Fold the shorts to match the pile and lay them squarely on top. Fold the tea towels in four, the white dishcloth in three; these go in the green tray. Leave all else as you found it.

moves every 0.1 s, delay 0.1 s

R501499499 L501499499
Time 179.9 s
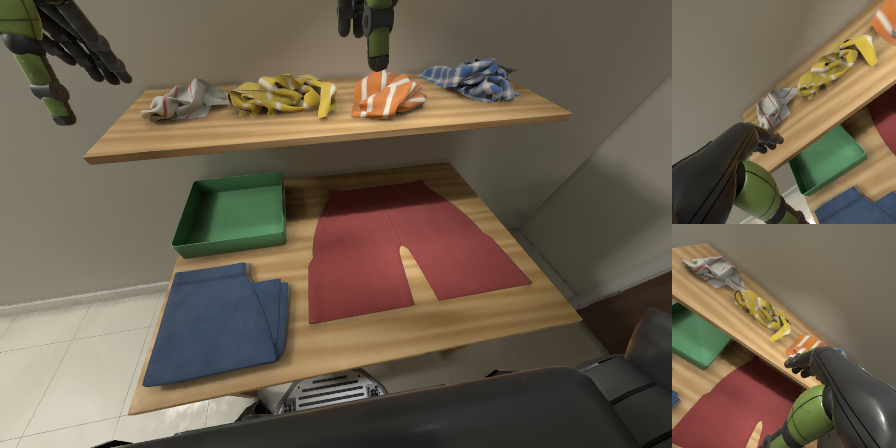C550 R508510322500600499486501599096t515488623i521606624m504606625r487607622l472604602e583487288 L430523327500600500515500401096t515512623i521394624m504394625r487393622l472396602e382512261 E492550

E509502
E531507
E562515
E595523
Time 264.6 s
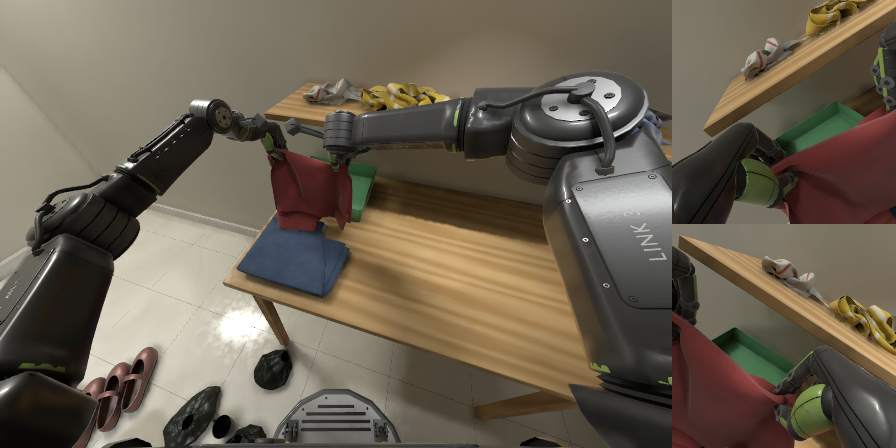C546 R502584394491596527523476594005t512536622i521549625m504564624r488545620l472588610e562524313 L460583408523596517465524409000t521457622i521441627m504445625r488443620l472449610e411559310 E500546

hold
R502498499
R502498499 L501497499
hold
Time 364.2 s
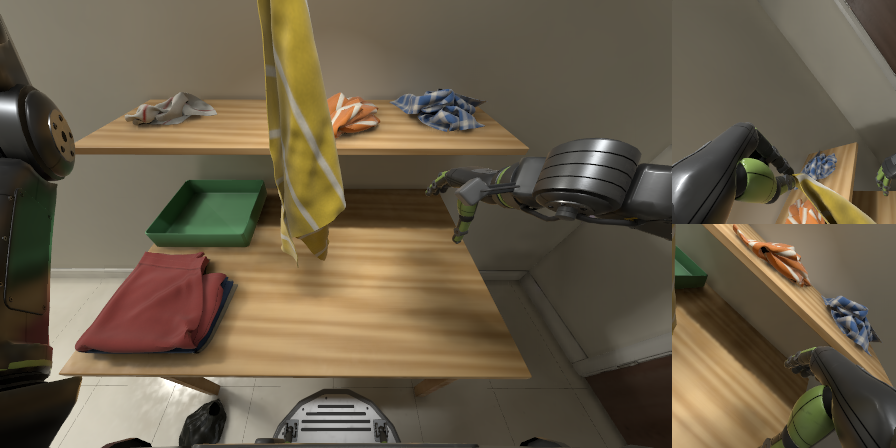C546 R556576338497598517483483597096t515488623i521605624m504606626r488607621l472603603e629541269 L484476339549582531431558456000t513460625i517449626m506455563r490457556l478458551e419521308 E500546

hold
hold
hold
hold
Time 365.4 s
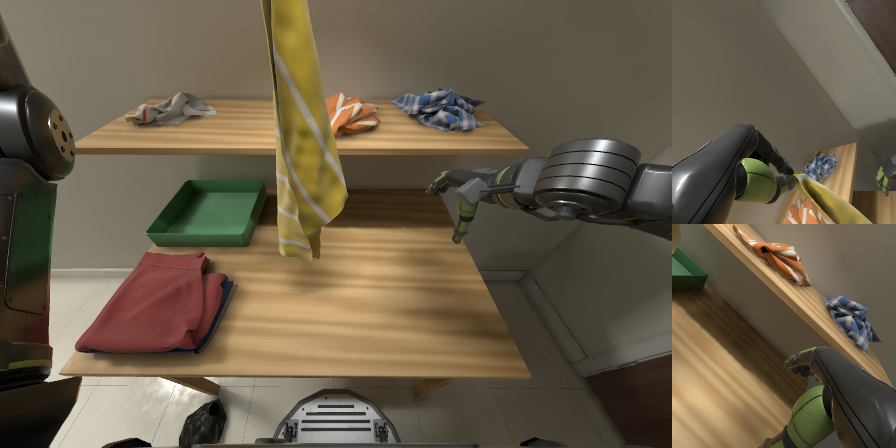C546 R556576338497598517483483597096t515488623i521605624m504606626r488607621l472603603e629541269 L484476339549582531431558456000t513460625i517449626m506455563r490457556l478458551e419521308 E500546

L506495494500502499500
L508494492501502498500
L509494492501503498500
L509493491501503498500
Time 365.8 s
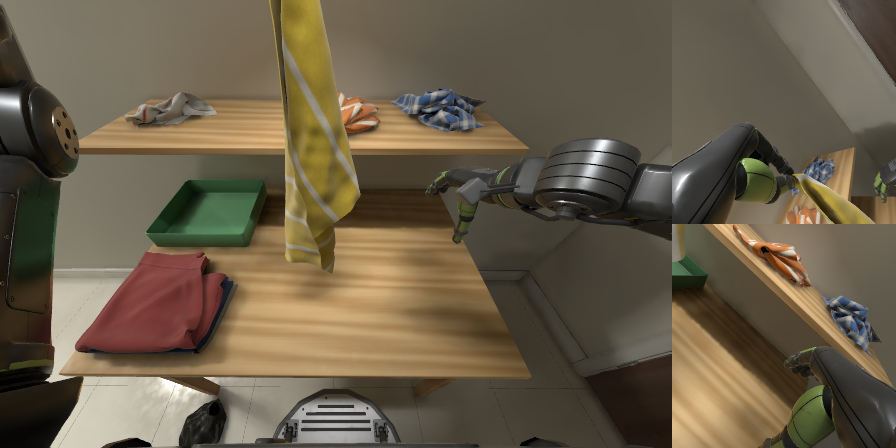C546 R556576338497598517484483597096t515488623i521605624m504606626r488607621l472603603e629541269 L488474337551580530431559459000t513460625i517449626m506455563r490457556l478458551e421520309 E500546

L510493491501503498500
L510493490502503498500
L510492490502503498500
L509492491501503498500
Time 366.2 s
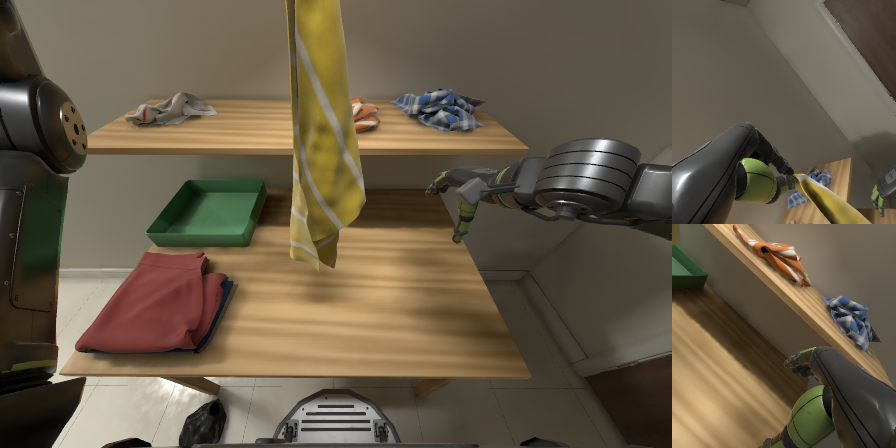C546 R556576338497598517484483597096t515488623i521605624m504606626r488607621l472603603e629541269 L493471333555578529431562463000t513460625i517449626m506455563r490457556l478458551e424519309 E500546

L508494492501503498500
L507495492501502498500
L507495493500502498500
hold
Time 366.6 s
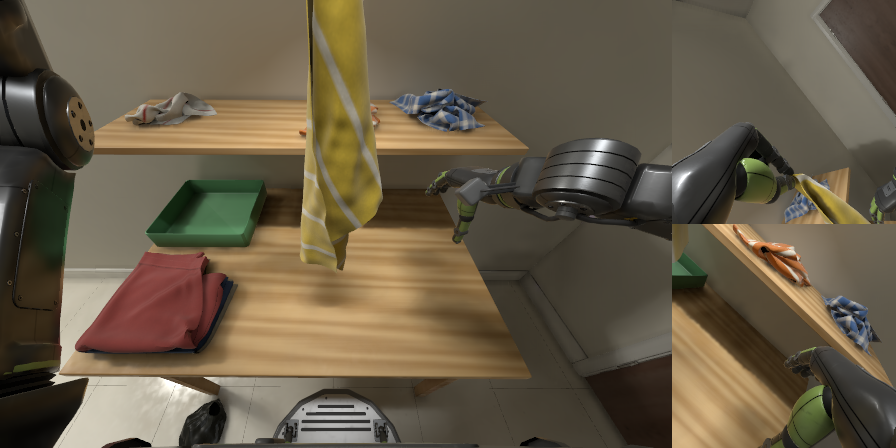C546 R556576338497598517484483597096t515488623i521605624m504606626r488607621l472603603e629541269 L497469330558577528431564466000t513460625i517449626m506455563r490457556l478458551e426518309 E500546

L500498498
hold
hold
hold
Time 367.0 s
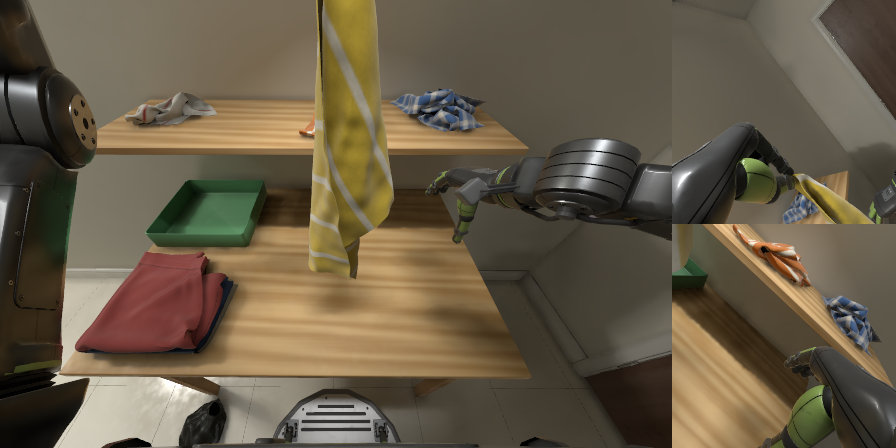C546 R556576338497598517484483597096t515488623i521605624m504606626r488607621l472603603e629541269 L498468330558577528431564467000t513460625i517449626m506455563r490457556l478458551e427518309 E500546

hold
hold
hold
hold
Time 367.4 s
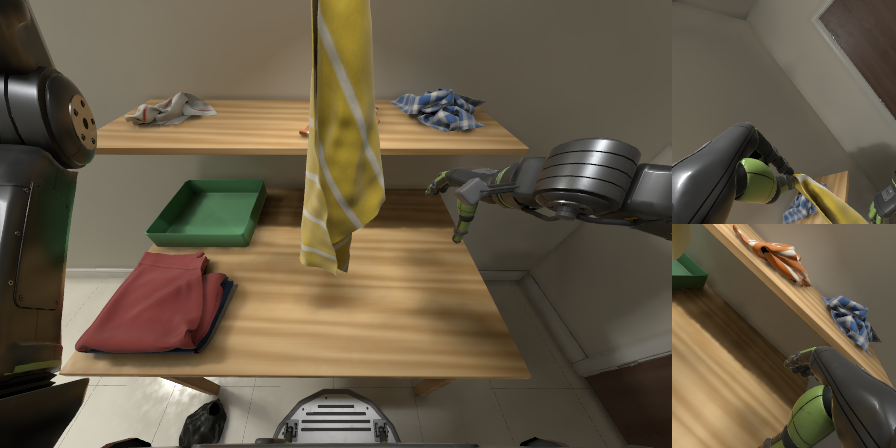C546 R556576338497598517483483597096t515488623i521605624m504606626r488607621l472603603e629541269 L498469330558577528431564467000t513460625i517449626m506455563r490457556l478458551e426518309 E500546

hold
hold
hold
hold
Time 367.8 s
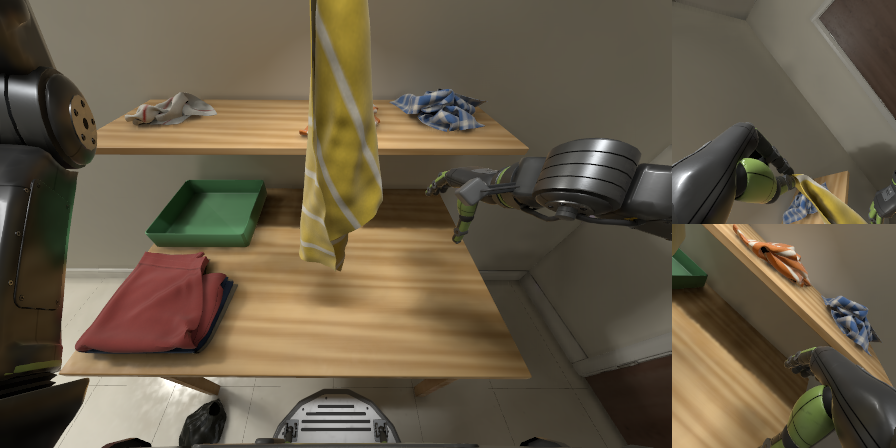C546 R556576338497598517483483597096t515488623i521605624m504606626r488607621l472603603e629541269 L497469330558577528431564467000t513460625i517449626m506455563r490457556l478458551e427518309 E500546

hold
hold
hold
hold
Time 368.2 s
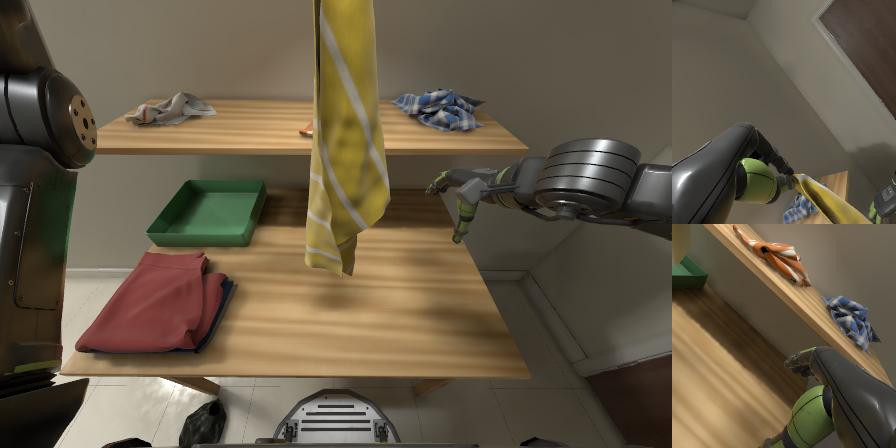C546 R556576338497598517484483597096t515488623i521605624m504606626r488607621l472603603e629541269 L497469330558577528431564467000t513460625i517449626m506455563r490457556l478458551e426518309 E500546

hold
hold
hold
hold
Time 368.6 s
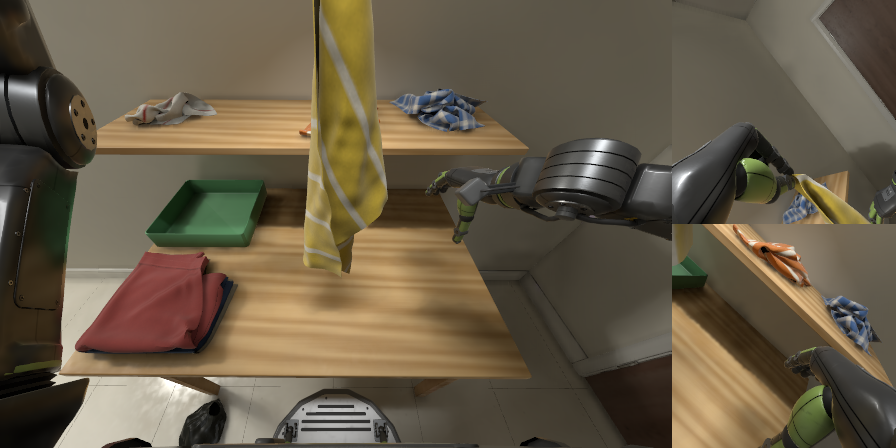C546 R556576338497598517484483597096t515488623i521605624m504606626r488607621l472603603e629541269 L497469330558577528431564467000t513460625i517449626m506455563r490457556l478458551e426518309 E500546

hold
hold
hold
Re500509503
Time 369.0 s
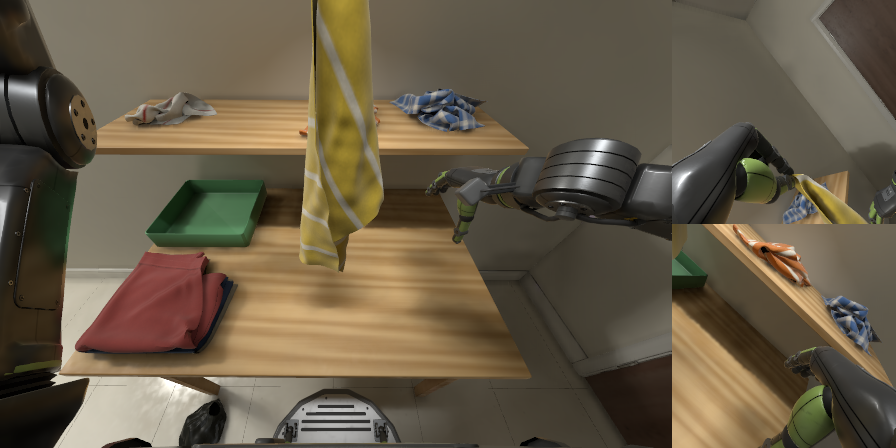C546 R556576338497598517484483597096t515488623i521605624m504606626r488607621l472603603e629541269 L497469330558577528431564467000t513460625i517449626m506455563r490457556l478458551e426518309 E500546

Re500516505
Re500517505
Re500514504
Re499514505
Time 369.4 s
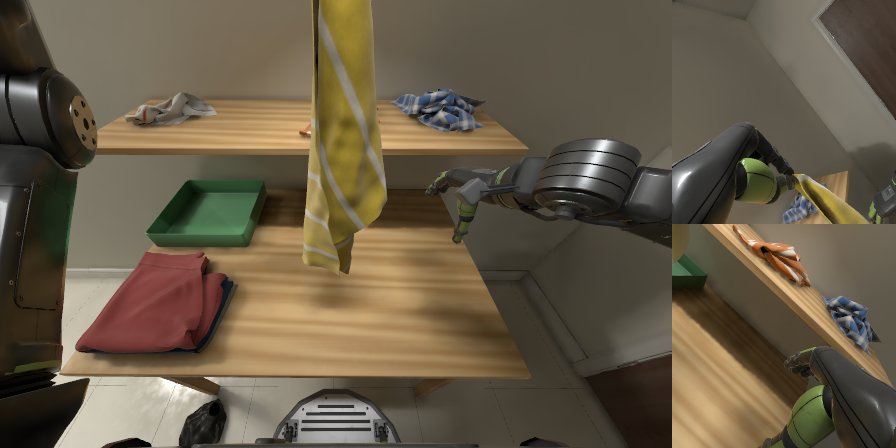C546 R557576338498598517484483597096t515488623i521605624m504606626r488607621l472603603e628547271 L497469330558577528431564467000t513460625i517449626m506455563r490457556l478458551e426518309 E500546

Re498516506 Le500501500
Re497517506 Le500499500
Re498517505
R498499499e496518507
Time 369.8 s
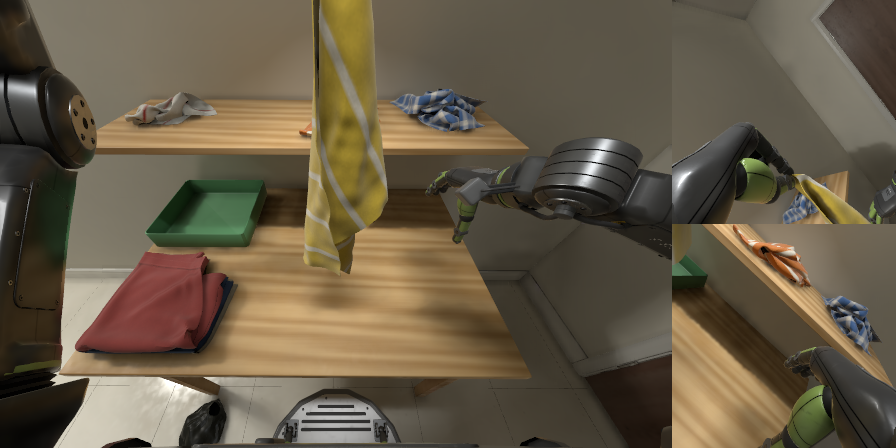C546 R557576338498598517484483597096t515488623i521605624m504606626r488607621l472603603e627554273 L497468330558577528431564467000t513460625i517449626m506455563r490457556l478458551e426517309 E500546

Re495521508
Re495520507
R499499499e494522507
Re491524509
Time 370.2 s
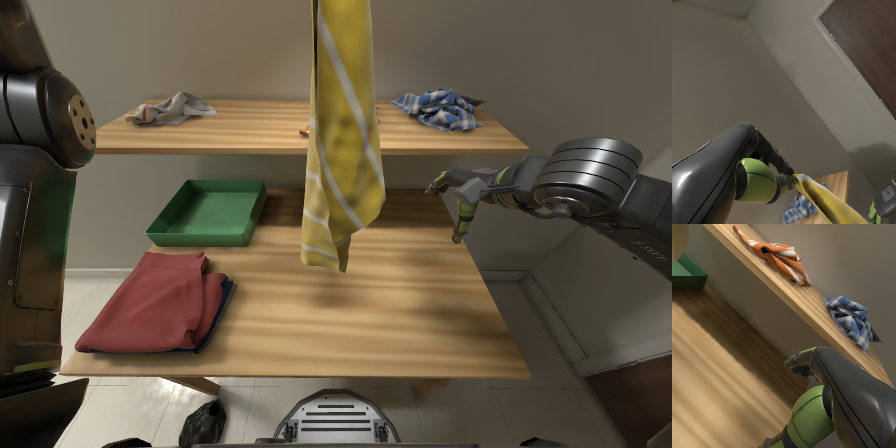C546 R556576338498598517484483597096t515488623i521605624m504606626r488607621l472603603e625563276 L497468330558577528431564467000t513460625i517449626m506455563r490457556l478458551e426518309 E500546

R499499499500500500500e489525509
Rt500501501i500499501m500499500r500499500l500499501e487526510
R500498499500500502500t500517502i500484502m500488500r500488500l501490505
R501497498498499506500
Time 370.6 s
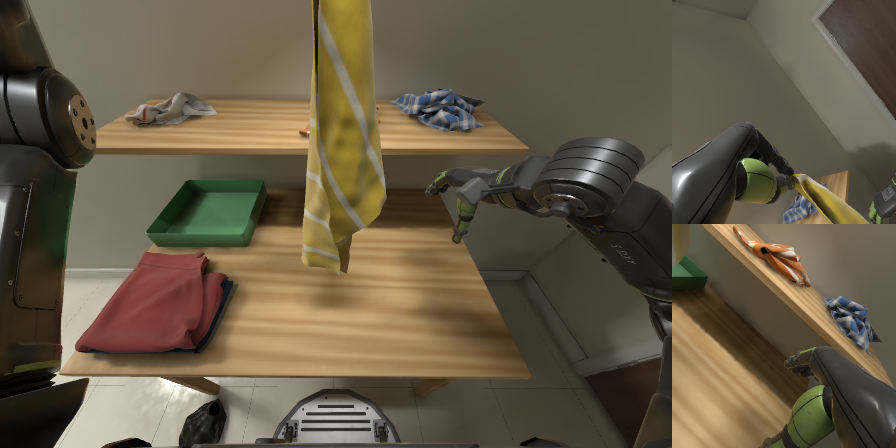C546 R556576338496598517484483597095t515492624i521601625m504603626r488604622l472601604e621573279 L497468330558577528431564466000t513460625i517449626m506455563r490457556l478458551e427517309 E500546

R502496497498499508500i500488500m500489499r500488500l501491504
R502496497498499509500t499502499i500499499r500495500
R501496497497499510500t499501500i500498500m500495500r500495500l500497501
R501496498497499510500t500502500i500499500m500499501r500496500
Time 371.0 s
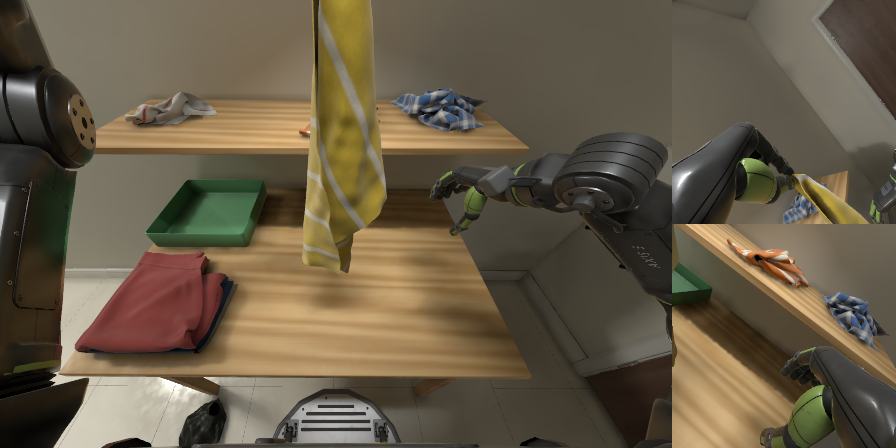C546 R557574337482598513484484598072t515504624i521590625m504592625r488592622l473591608e624573273 L497468330558576528431564467000t513460625i517449626m506455563r490457556l478458551e426517309 E500546

R501496498498499510500t500508500i500496500m500498500
R501496497498499511500t500499500i500501500
R501496497497499511500t500506500i500497500m500496500
R502496497497499511500t500497500i500501500m500498500
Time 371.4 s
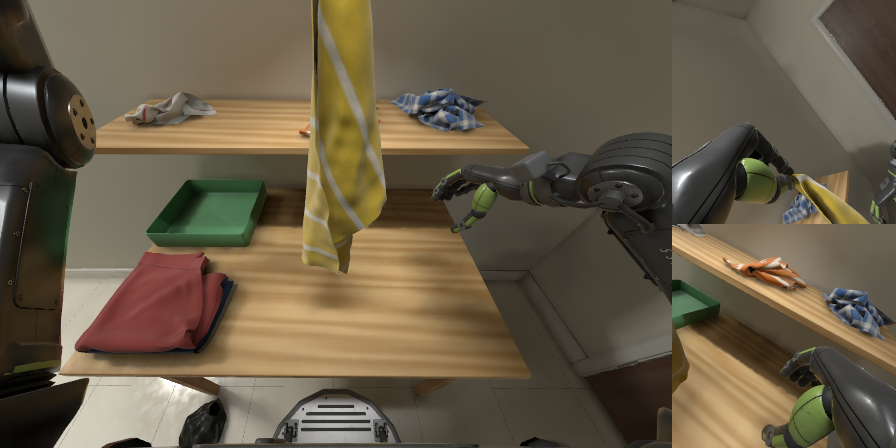C546 R557573336466594509485486598066t515508625i521588626m504590625r488589622l473590609e627573267 L497468330558577528431564467000t513460625i517449626m506455563r490457556l478458551e426518309 E500546

R502496497497499512500
R501496497497499512500
R501496497497499513500
R501496497496499513500t500499500e501506489
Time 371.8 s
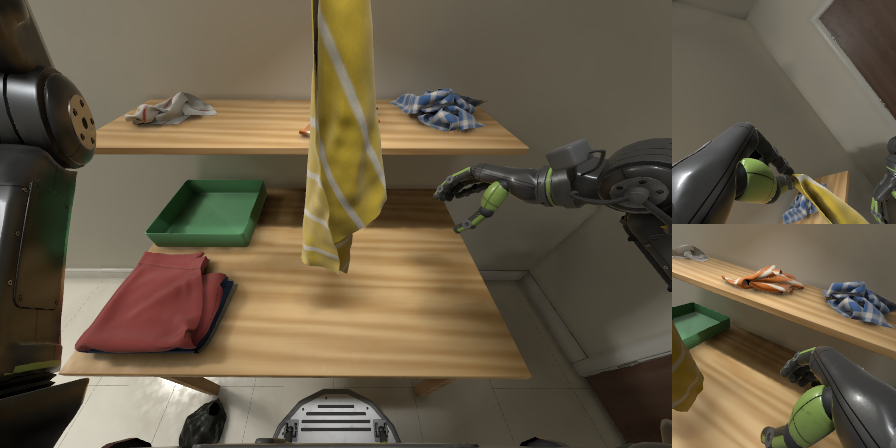C546 R557571335449586504486488598067t515506625i521588626m504588625r488589622l473590609e629573260 L497468330558577528431564467000t513460625i517449626m506455563r490457556l478458551e426518309 E500546

R501496496496499513500e500509490
R501496496497499513500
R501496497497499513500
R500496496497499514500
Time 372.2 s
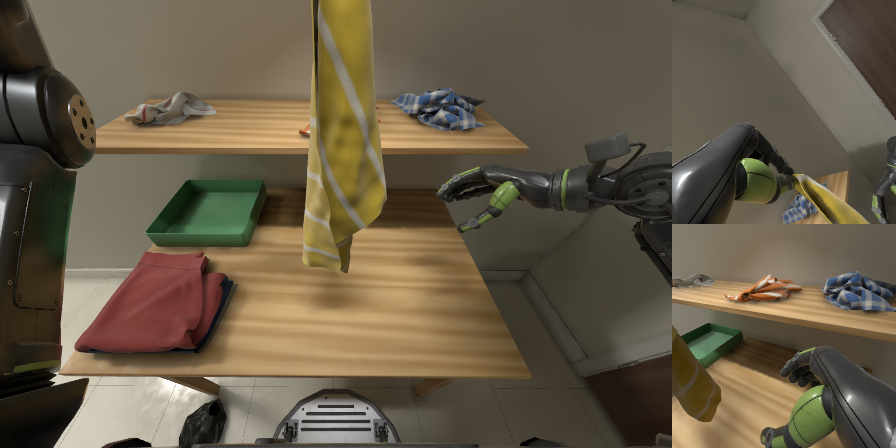C546 R557570333433574499487490599067t515506625i521588626m504588625r488589622l473590609e628577256 L497468330558577528431564467000t513460625i517449626m506455563r490457556l478458551e426517309 E500546

R500497496497500514500
R499497496497502513500
R498497496498503513500
R496497496498502513500
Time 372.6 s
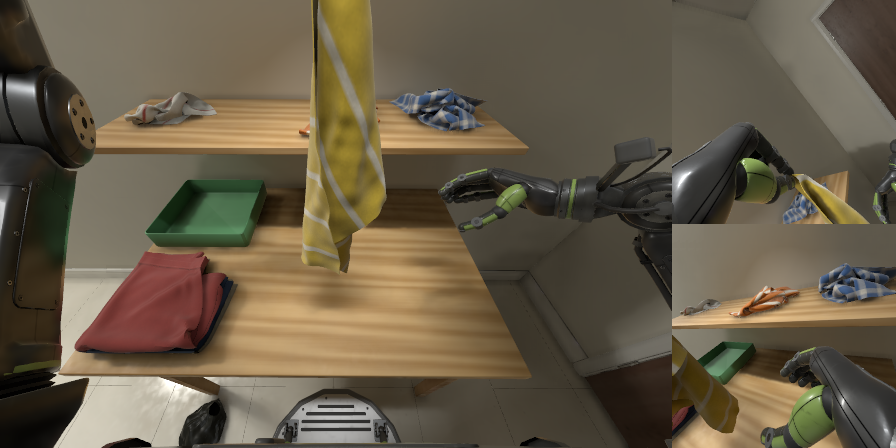C546 R557568332419558498491492599067t515506625i521588626m504588625r488589622l473590609e626585252 L497468330558577528431564467000t513460625i517449626m506455563r490457556l478458551e426517309 E500546

R495497496498502513500
R495497496498502513500
R494497496498502513500
R494497496498502512500
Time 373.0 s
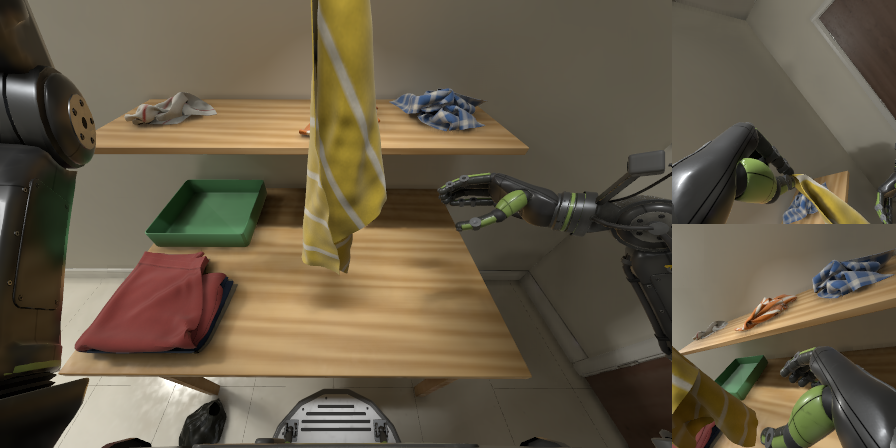C546 R554566331409541499496493600067t515506625i521588626m504588625r488589622l473590609e622593249 L497468330558577528431564467000t513460625i517449626m506455563r490457556l478458551e426517309 E500546

R493497496498502511500
R493497496498501511500
R493498496498501511500
R493498497498502510500
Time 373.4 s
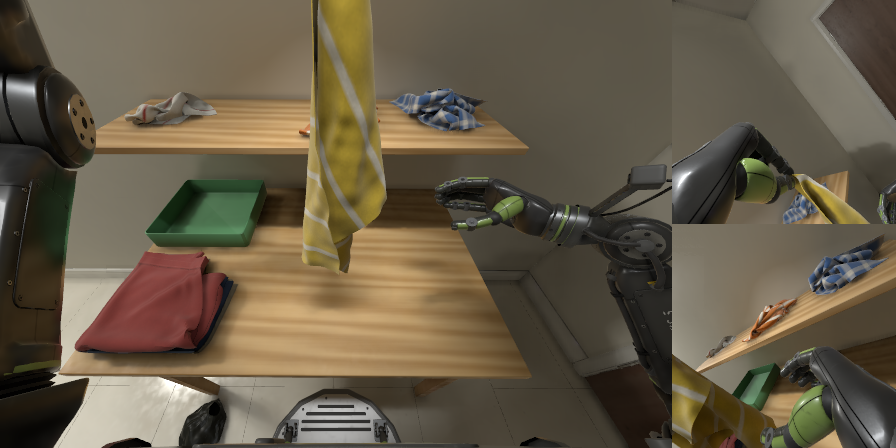C546 R552565330403524500500496600067t515506625i521588626m504588625r488589622l473590609e618599246 L497468330558577528431564467000t513460625i517449626m506455563r490457556l478458551e426517309 E500546

R492498497498502509500
R492497496499502510500
R493497496499502510500
R493498497499501509500
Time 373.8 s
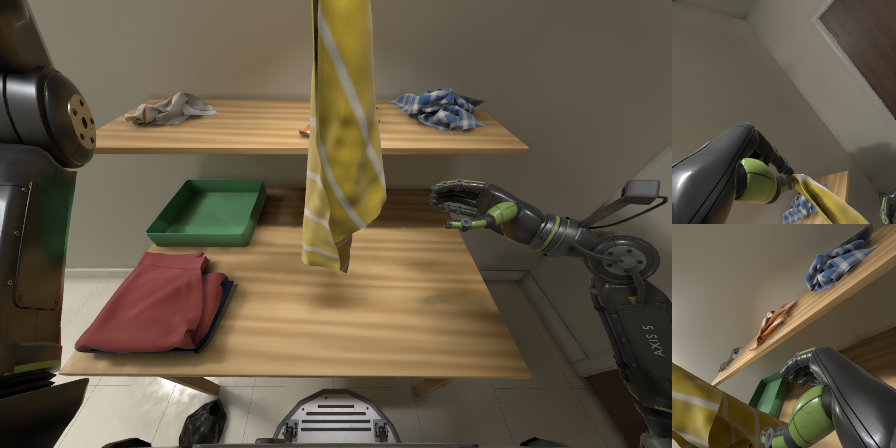C546 R549564329400509503503499600067t515506625i521588626m504588625r488589622l473590609e613605243 L497468330558577528431564467000t513460625i517449626m506455563r490457556l478458551e426517309 E500546

R495498498499501506500
R497499498
hold
hold
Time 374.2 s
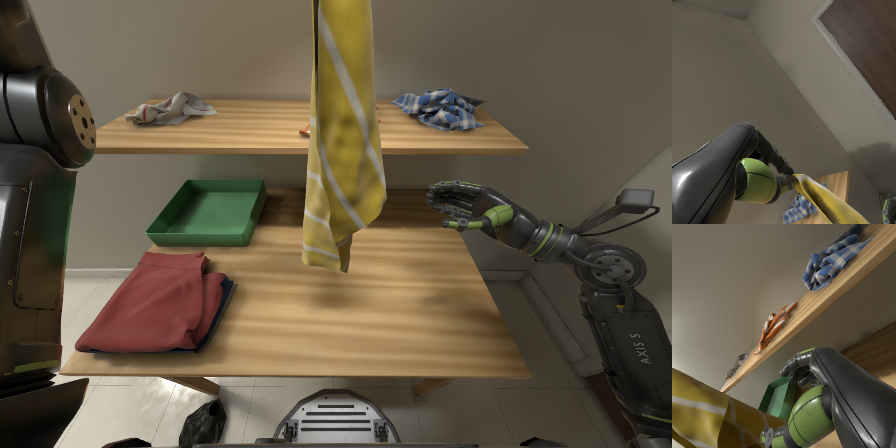C546 R547564328400504504504500600067t515506625i521588626m504588625r488589622l473590609e612607242 L497468330558577528431564467000t513460625i517449626m506455563r490457556l478458551e427517309 E500546

hold
hold
hold
R498499499
R497499499
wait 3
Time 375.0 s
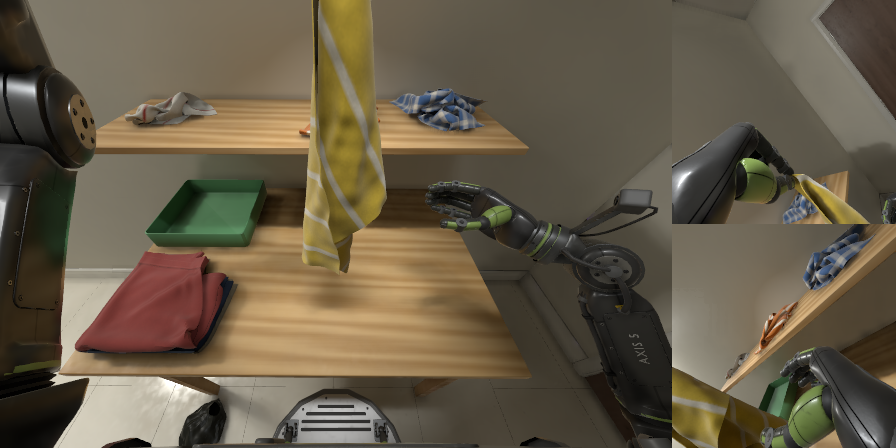C546 R547564328400504504504500600067t515506625i521588626m504588625r488589622l473590609e612607242 L497468330558577528431564467000t513460625i517449626m506455563r490457556l478458551e427517309 E500546

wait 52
Lt504476491
hold
hold
hold
hold
hold
L498499500 B499500500
L498499501 B498500500
L498499502 B496499500
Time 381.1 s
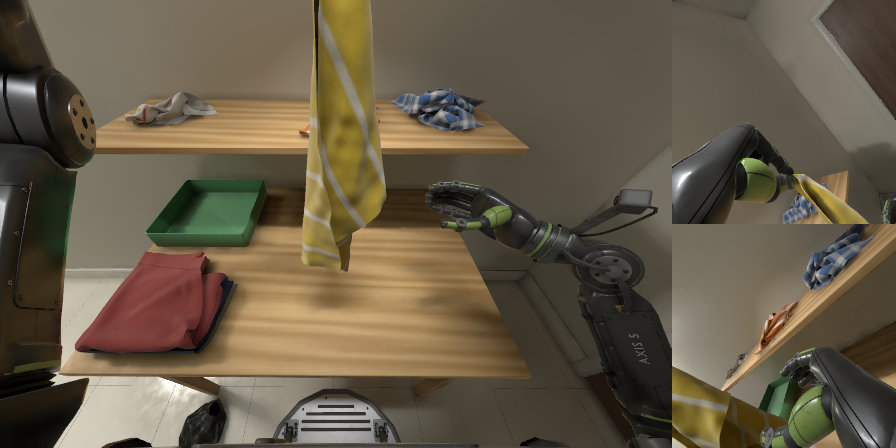C546 R547564328400504504504500600067t515506625i521588626m504588625r488589622l473590609e612607242 L497468330558577528431564467000t513460625i517449626m506455563r490457556l478458551e427518309 E500546

L498498504 B494499500
L498498505 B492499500
L498499506501500500500 B491499500
R499498499 L497499508 B490498500
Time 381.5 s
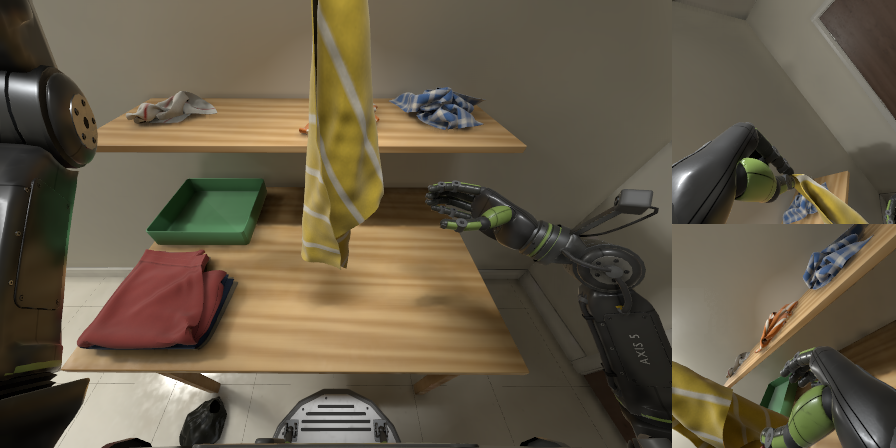C546 R547564328400504504504500600067t515506625i521588626m504588625r488589622l473590609e612607242 L497468333558577527431564467000t513460625i517449626m506455563r490457556l478458551e427517309 E500546

L497499510 B489498499
L497499511 B488498499
L497499512 B487498500
L496499511 B486498500
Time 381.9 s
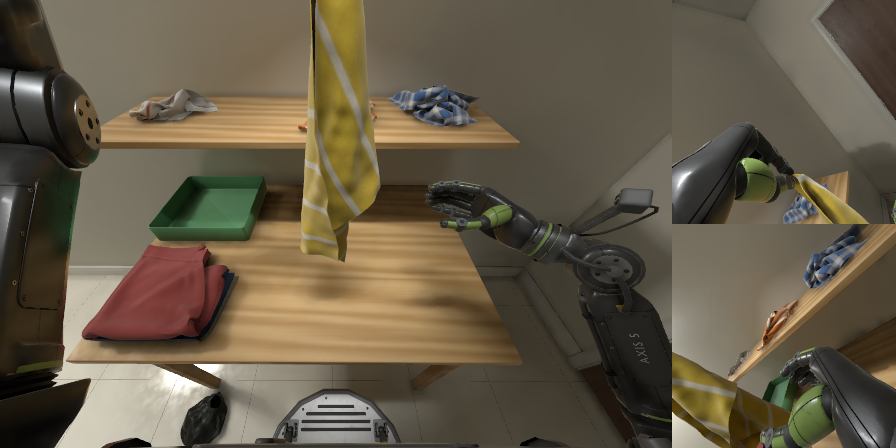C546 R547563328400504504504500600067t515506625i521588626m504588625r488589622l473590609e612607242 L496468338558576528431564467000t513460625i517449626m506455563r490457556l478458551e428518309 E500546

L496499512 B485498500
L496498514 B484498500
L496498514 B484498500
L496499514 B484498499
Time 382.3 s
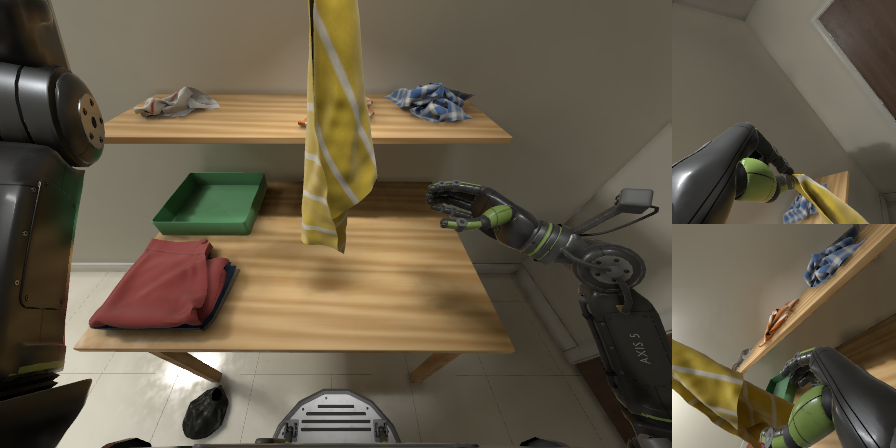C546 R547563328400504504504500600067t515506625i521588626m504588625r488589622l473590609e612607242 L495468345558577528431564467000t513460625i517449626m506455563r490457556l478458551e430517309 E500546

L496499514 B484498499
L496499514 B484498500
L497498513 B485498500
L497498513 B486498500
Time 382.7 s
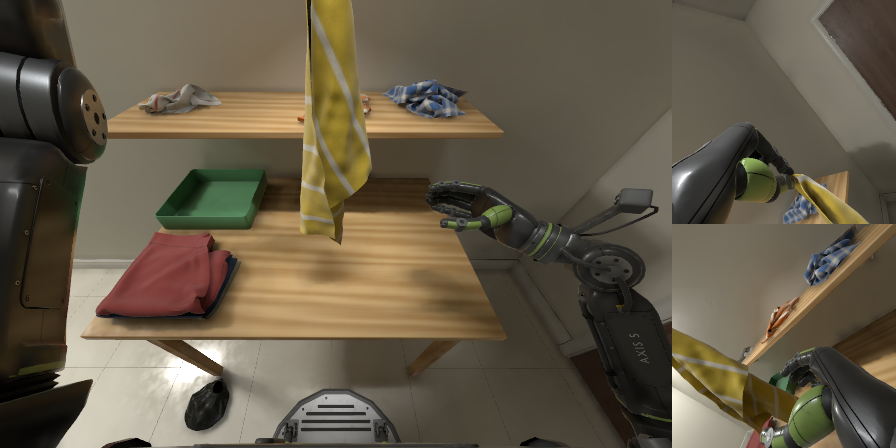C546 R547563329400504504504500600067t515506625i521588626m504588625r488589622l473590609e612607242 L494468352558577528431564467000t513460625i517449626m506455563r490457556l478458551e431515309 E500546

L496499513 B486498500
L496499512 B486498500
L497499510 B487498499
L497499509 B489498499
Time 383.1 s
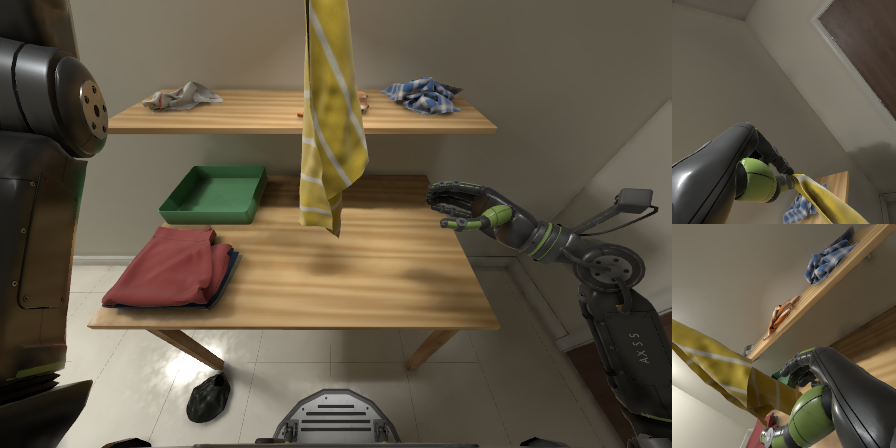C546 R547563329400504504504500600067t515506625i521588626m504588625r488589622l473590609e612607242 L493468358558577528431564467000t513460625i517449626m506455563r490457556l478458551e433513308 E500546

L497499509 B490498500
L497499508 B491499500
L497499506 B492499500
L497498504 B494499500
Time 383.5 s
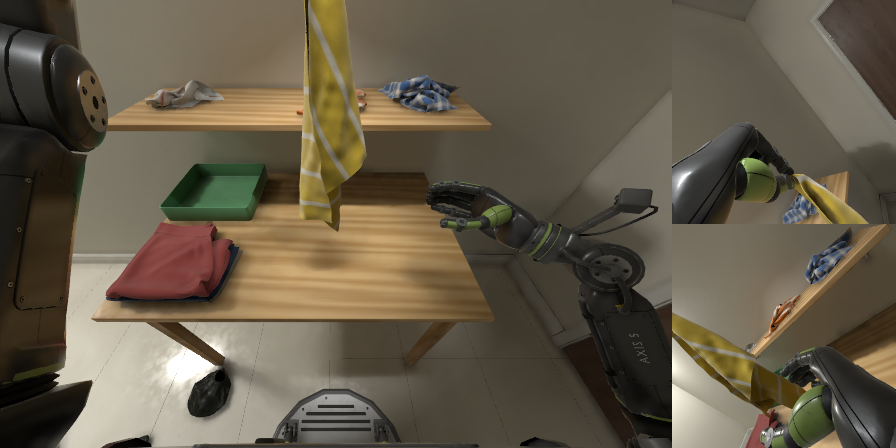C546 R547563329400504504504500600067t515506625i521588626m504588625r488589622l473590609e612607242 L492468362558577528431564467000t513460625i517449626m506455563r490457556l478458551e435511308 E500546

L497498502 B496499500
B497500500
L499499500500499500500
L498499499
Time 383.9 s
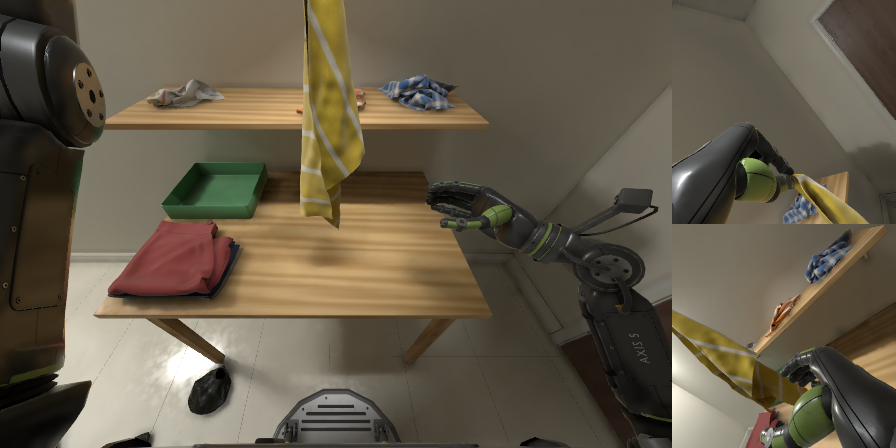C546 R547563329400504504504500600067t515506625i521588626m504588625r488589622l473590609e612607243 L492468364558577528431564467000t513460625i517449626m506455563r490457556l478458551e435510308 E500546

hold
hold
hold
hold
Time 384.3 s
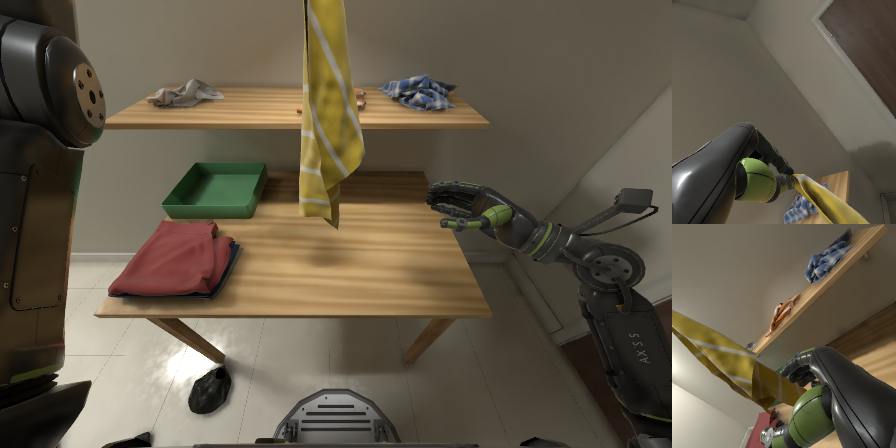C546 R547563328400504504504500600067t515506625i521588626m504588625r488589622l473590609e612607242 L492468364558577528431564466000t513460625i517449626m506455563r490457556l478458551e435511307 E500546

hold
Re510490497
Re521477492
Re524470491
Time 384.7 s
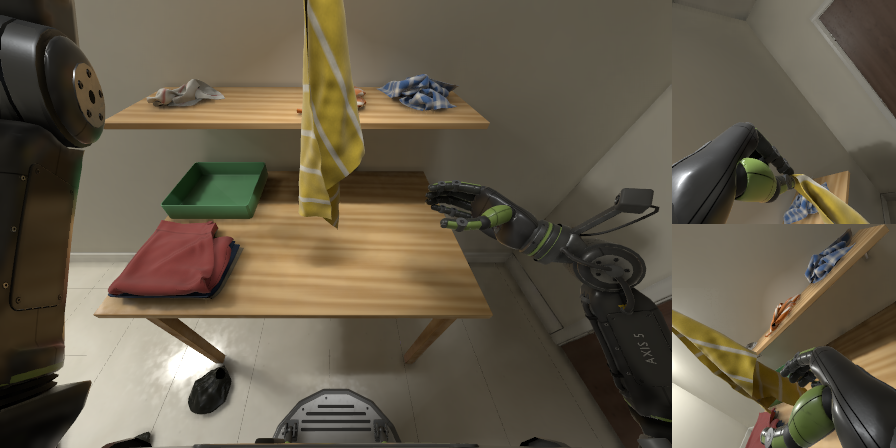C546 R547563328400504504504500600067t515506625i521588626m504588625r488589622l473590609e614605242 L492468364558577528431564466000t513460625i517449626m506455563r490457556l478458551e435510307 E500546

R500499499e523469492
Re521469494
Re518470496
Re515472497
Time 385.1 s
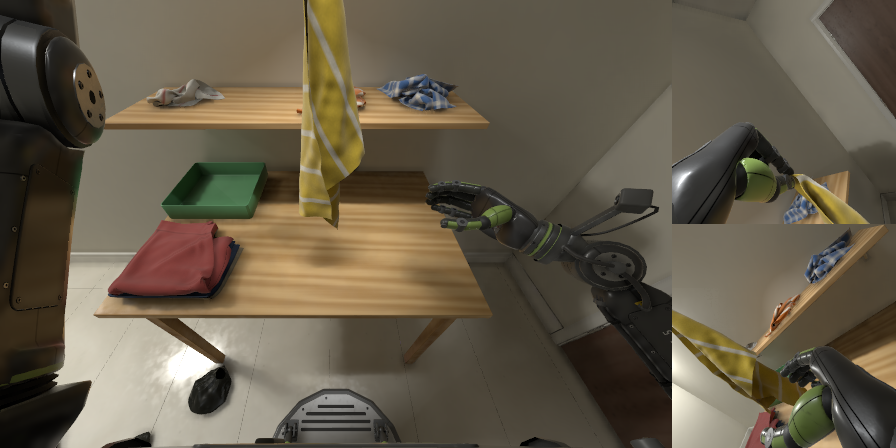C546 R547563328400504504504500600067t515506625i521588626m504588625r488589622l473590609e625588238 L492468364558577528431564466000t513460625i517449626m506455563r490457556l478458551e435511308 E500546

R499499499e512474498
R498500500500501500500t500503500i500496500m500495500r500495500l500496501e510476499
R489503501500505500500t500504500l500494500e511470504
R479506502500508500500i500496500m500495500r500495500
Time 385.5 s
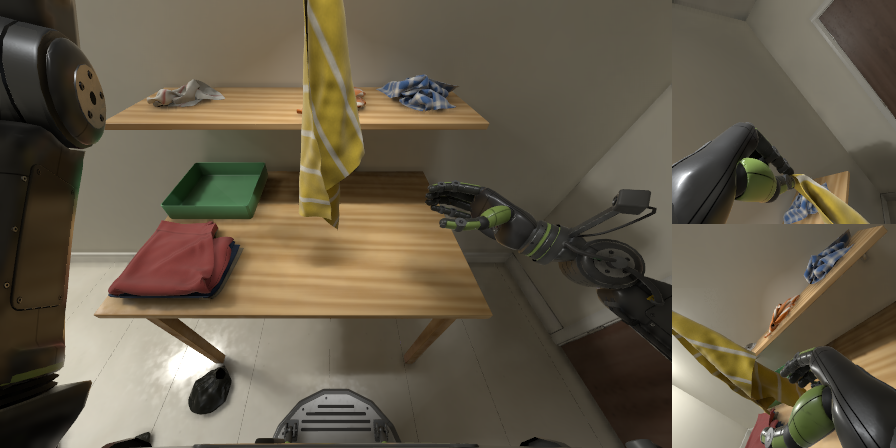C546 R545564329400504507507500600062t515508625i521585626m504585625r488585622l473586609e631576238 L492468364558577528431564466000t513460625i517449626m506455563r490457556l478458551e435511308 E500546

R478506501500506501500t500504500i500495500m500496500r500496500l500497500
R485503500500505501500t500504500
R490502500500504500500t500499500i499500500m500500501l500499500
R491502500500503500500t500506500i500497500m500498500
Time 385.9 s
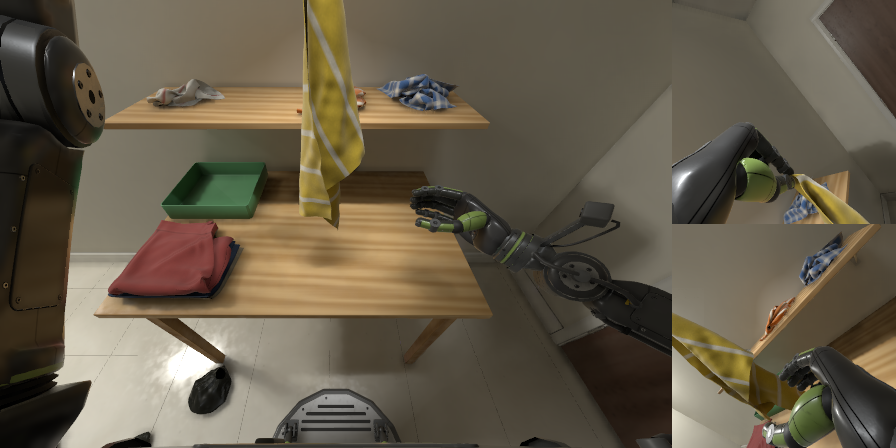C546 R538566330401503515515500599054t515512625i521581626m504581625r488582622l473583609e634562245 L492468364558577528431564466000t513460625i517449626m506455563r490457556l478458551e435511307 E500546

R491503500500504500500t500502500i500499500m500499500
R491504500500504500500t500506499i500496499m500498499
R490504500500504500500t500499500i500501500m500500499
R485505500500505500500i500501500m500501500e496509516
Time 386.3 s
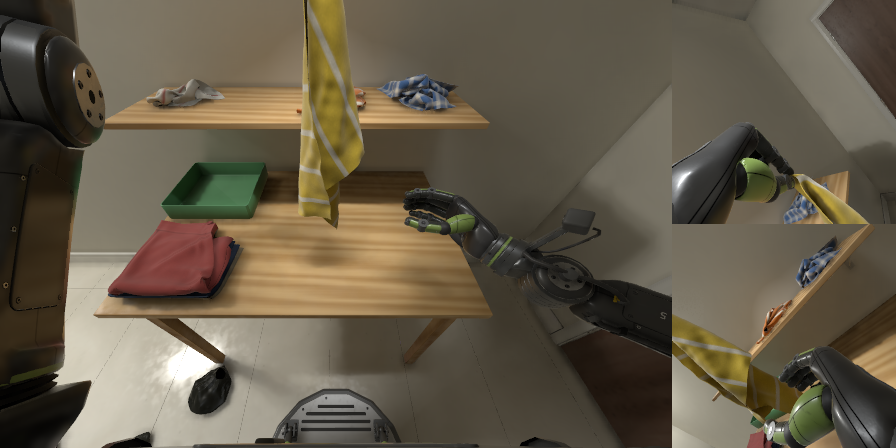C546 R535568331402502521521499598048t515516624i521579625m504580625r488581622l473583609e633563249 L492468364558577528431564466000t513460625i517449626m506455563r490457556l478458551e435511307 E500546

R481506501500506500500m500501500e495510522
R479507501500507500500t500499500e493506529
R477508501499508500500e491502536
R474509502500509500500e483502547
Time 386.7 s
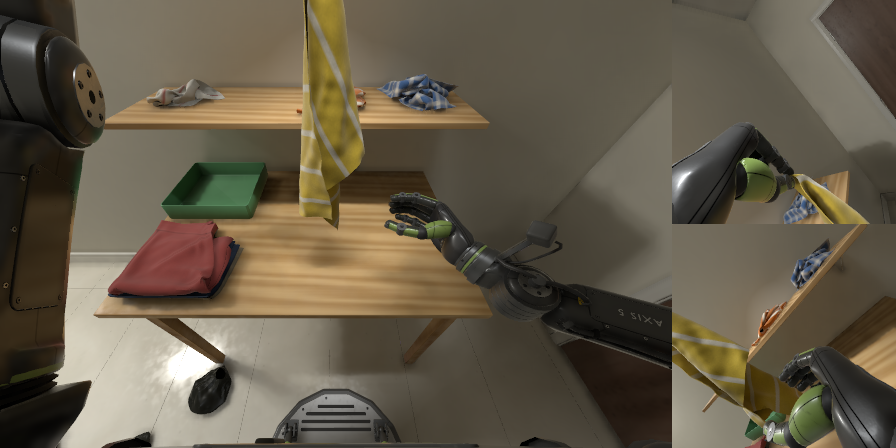C546 R527571333405501532532500595052t515513625i521580625m504581625r488581622l473583609e630565262 L492468364558577528431564466000t513460625i517449626m506455563r490457556l478458551e435511307 E500546

R470512503500510500500e476504556
R469512503500511500500e467504561
R468512503500512500500e457507562
R469511503500512500500e450510556
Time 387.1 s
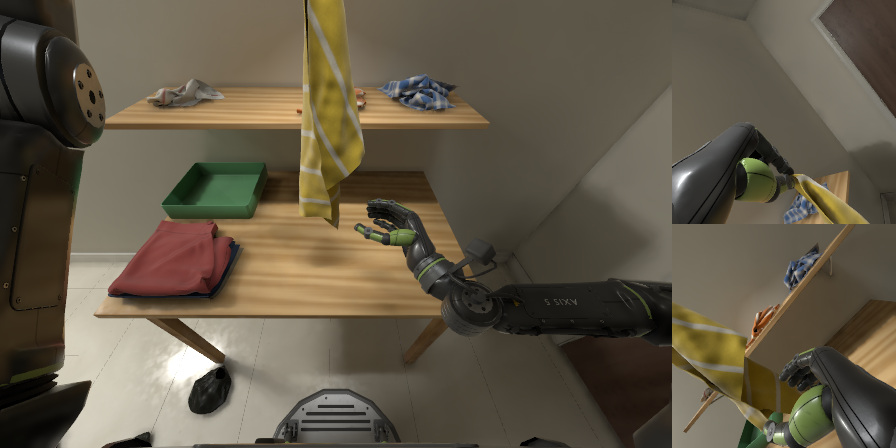C546 R514577335412500547547500588052t515513625i521580625m504581625r488581622l473583609e616567288 L492468364558577528431564466000t513460625i517449626m506455563r490457556l478458551e435510307 E500546

R471510503500512500500e449512547
R480507501500508501500e462508530
R491503499
R499499499500501500500
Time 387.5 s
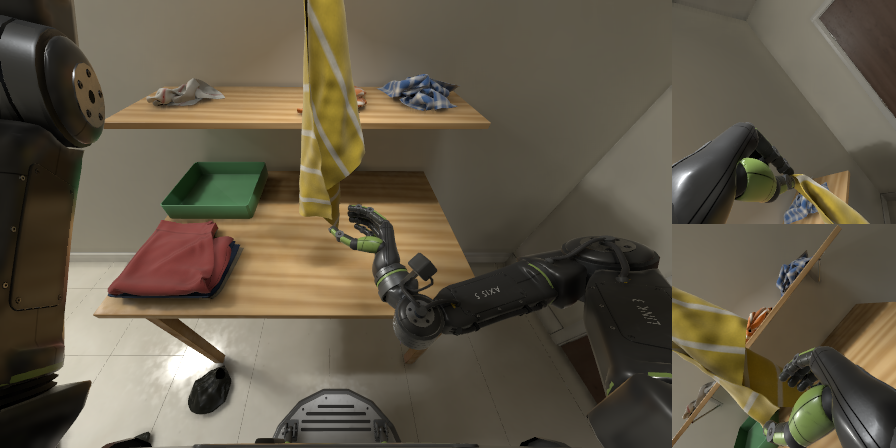C546 R506580336418500557557500582052t515513625i521580625m504581625r488581622l473583609e602571301 L492468363558577528431564466000t513460625i517449626m506455563r490457556l478458551e436510307 E500546

hold
hold
hold
hold
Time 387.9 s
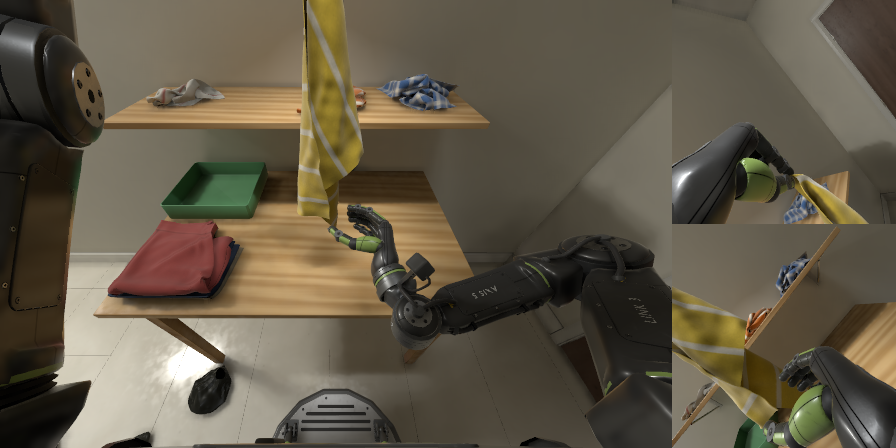C546 R506580336418500557557500582052t515513625i521580625m504581625r488581622l473583609e601571301 L492468363558577528431564466000t513460625i517449626m506455563r490457556l478458551e435510307 E500546

hold
hold
hold
hold
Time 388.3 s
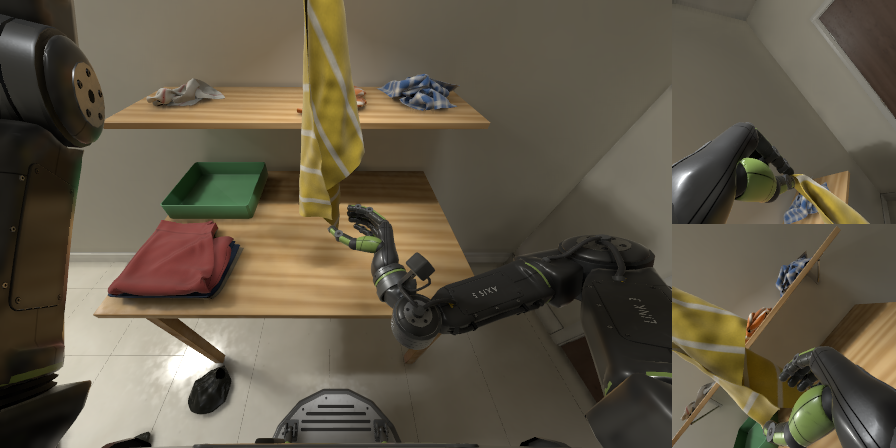C546 R506580336418500557557500582052t515513625i521580625m504581625r488581622l473583609e601571301 L492468363558577528431564466000t513460625i517449626m506455563r490457556l478458551e436510307 E500546

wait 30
R493498504e492494507
R486498509e483487515
R484498510e480483517
R484498510e480484515
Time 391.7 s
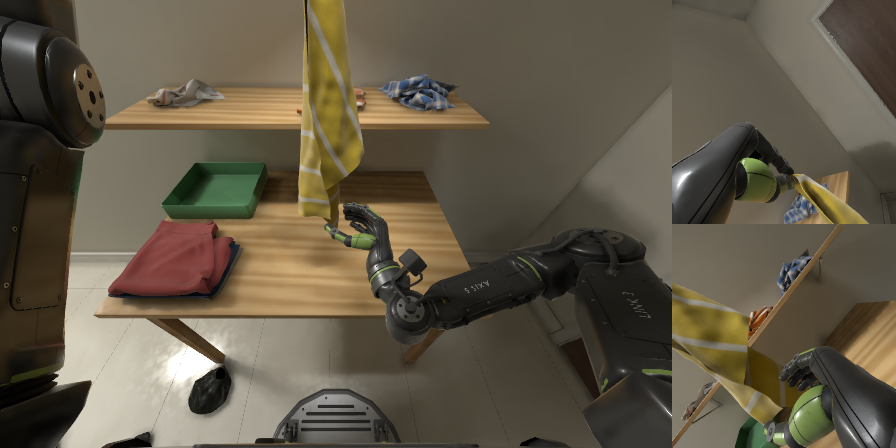C546 R502580339418500557557500582052t515513625i521580625m504581625r488581622l473583609e595566306 L492468363558577528431564466000t513460625i517449626m506455563r490457556l478458551e435511307 E500546

R484498510e480484514
R486498509e481484512
R492498505
R497498501
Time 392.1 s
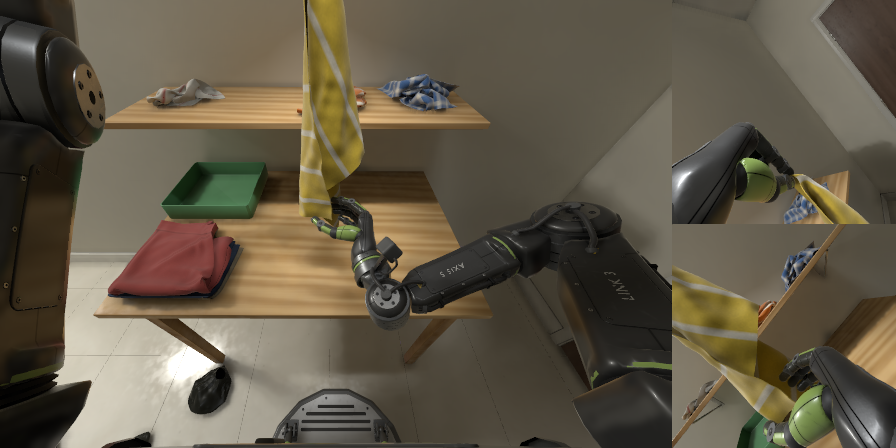C546 R496579344418500557557500582052t515513625i521580625m504581625r488581622l473583609e588561311 L492468363558577528431564466000t513460625i517449626m506455563r490457556l478458551e436511307 E500546

R500499499
hold
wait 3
R501499499
hold
